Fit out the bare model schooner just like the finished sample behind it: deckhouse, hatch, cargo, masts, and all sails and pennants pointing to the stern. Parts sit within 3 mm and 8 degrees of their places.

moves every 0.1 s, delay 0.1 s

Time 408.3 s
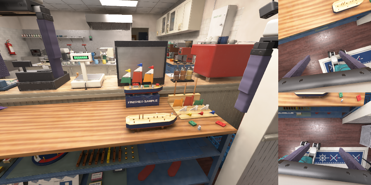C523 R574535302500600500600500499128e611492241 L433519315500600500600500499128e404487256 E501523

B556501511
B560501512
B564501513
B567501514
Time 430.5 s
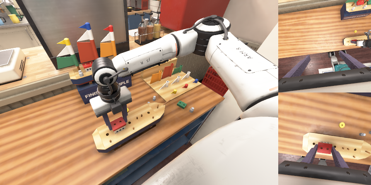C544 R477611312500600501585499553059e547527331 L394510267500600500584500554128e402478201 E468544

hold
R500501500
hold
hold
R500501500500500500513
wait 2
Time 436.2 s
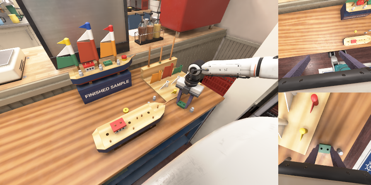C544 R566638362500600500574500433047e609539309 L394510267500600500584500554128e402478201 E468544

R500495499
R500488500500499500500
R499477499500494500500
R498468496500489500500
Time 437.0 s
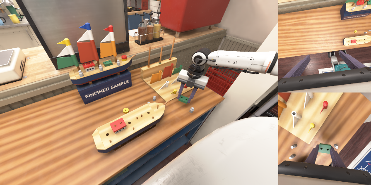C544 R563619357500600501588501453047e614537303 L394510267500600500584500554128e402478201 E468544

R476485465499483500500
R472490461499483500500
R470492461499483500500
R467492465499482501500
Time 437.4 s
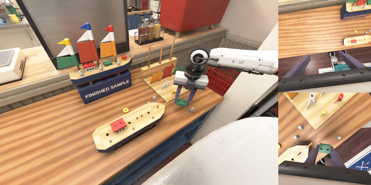C544 R553614343501600501597500474047e615537301 L394510267500600500584500554128e402478201 E468544

R463493471499482501500
R460493476499483500500
R457493482499483500500e470488529
R454493488499483500500e465484531
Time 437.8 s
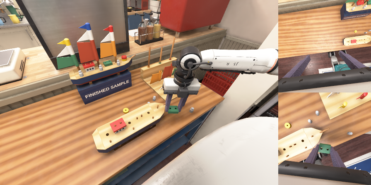C544 R538610330500600500600500501047e609535308 L394510267500600500584500554128e402478201 E468544

R452492494500483501500
R451493497500483501500
R454496499500483501500
R459500500500483501500
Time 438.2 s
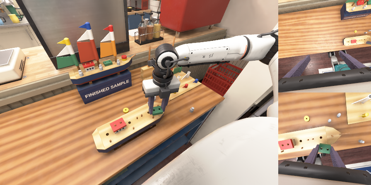C544 R514606326501600500595500530047e586528324 L394510267500600500584500554128e402478201 E468544

R466506501500485501500
R473511500500487501500
R484513500500491501500
R494512500500494500500
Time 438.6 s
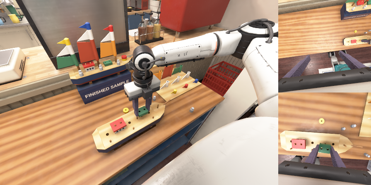C544 R502609326500600499588500548047e576529328 L394510267500600500584500554128e402478201 E468544

R499507500
hold
hold
hold
hold
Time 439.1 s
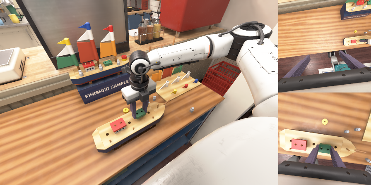C544 R500612326500600499585500553047e574530329 L394510267500600500584500554128e402478201 E468544

R500504500501500501500
R500508500
R500510500e499501500
R500510500e498500501
R500510500 Le499498499
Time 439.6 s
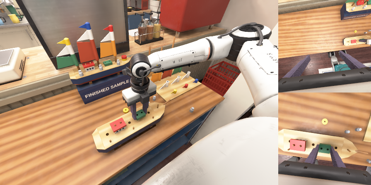C544 R500615327500600500585500553047e573530329 L394510267500600500584500554128e402477201 E468544

R500509500
R501506500
hold
hold
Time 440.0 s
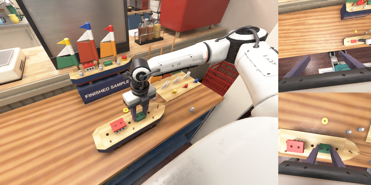C544 R500619326499600500585500553047e573532329 L394510267500600500584500554128e402478201 E468544

hold
R500501500500500500513
hold
hold
hold
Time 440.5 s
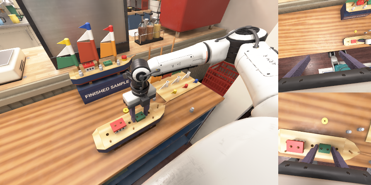C544 R500619326499600500585500553060e573533329 L394510267500600500584500554128e402478201 E468544

R500499500
R500494500
R500487501501500500489
R498477502
R496471504e498486499
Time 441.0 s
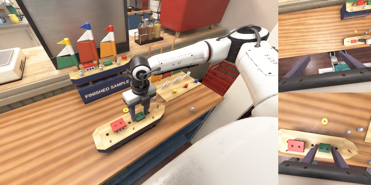C544 R500615327499600501585500553060e574530329 L394510267500600500584500554128e402478201 E468544

R489479513e491487501
R481493522
R475511529499500499500
R473524532
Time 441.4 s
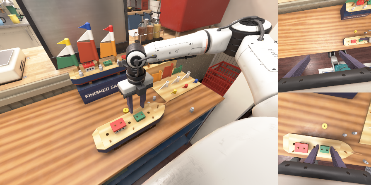C544 R494608334500600501585500553049e566528330 L394510267500600500584500554128e402478201 E468544

R474532532
R475535530
R480535524
R485533518
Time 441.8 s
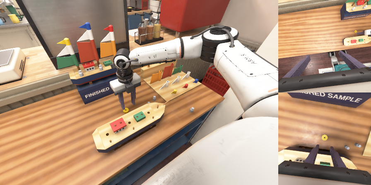C544 R484620346501600499585500553049e555534332 L394510267500600500584500554128e402478201 E468544

R492526510
R497517504
R499508502
hold
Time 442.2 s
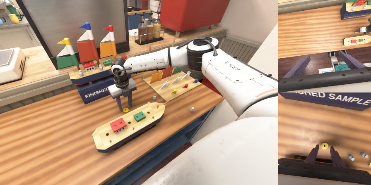C544 R480632351500600500585500553049e548541332 L394510267500600500584500554128e402478201 E468544

hold
hold
R500502500
R500506500
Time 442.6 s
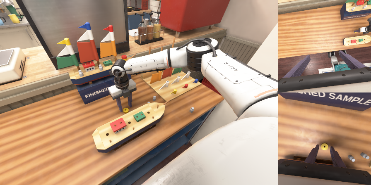C544 R480632351500600500585500553049e549541332 L394510267500600500584500554128e402478201 E468544

R500511499
R500513499
R501512500
R501508500
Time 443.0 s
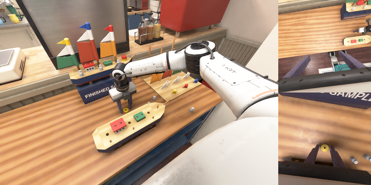C544 R480637350500600500585500553049e548543331 L394510267500600500584500554128e402478201 E468544

R500504500
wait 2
R500500500500500500460
R500500500500500500460
R500500500500500500460
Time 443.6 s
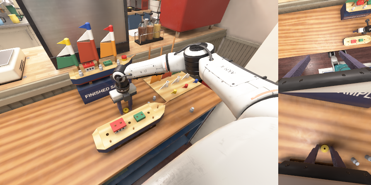C544 R480638350500600500585500553049e548544331 L394510267500600500584500554128e402478201 E468544

hold
R500500500500500500460
R500500500500500500490
R500499500500500500490
R500493500500500500490
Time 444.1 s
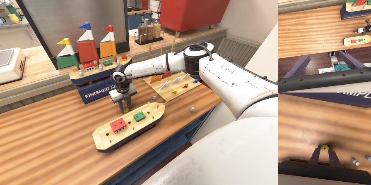C544 R480638350500600500585500553032e548544331 L394510267500600500584500554128e402478201 E468544

R501485500500501501500
R503473500499505500500
R507462499499509500500e512478502
R518457496500513500500
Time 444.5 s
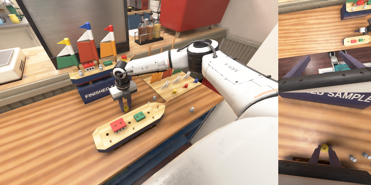C544 R481629350499600500588500548032e551538332 L394510267500600500584500554128e402478201 E468544

R531459493500515500500
R542468491499514499500
R549478490499513499500
R552485489499513499500
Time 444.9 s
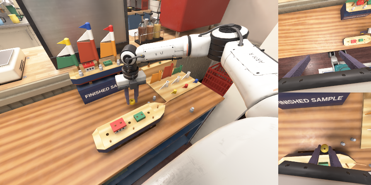C544 R495613347499600501596500529032e571530330 L394510267500600500584500554128e402478201 E468544

R553488488499513499500
R550491489499513499500
R544495491499513500500
R531500494499509499500
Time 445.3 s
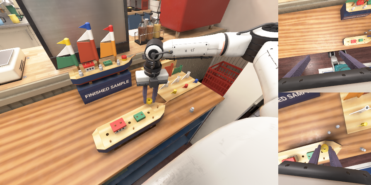C544 R517608343499600501600501510032e592531322 L394510267500600500584500554128e402478201 E468544

R518504497499504499500
R507504499
R502502499
hold
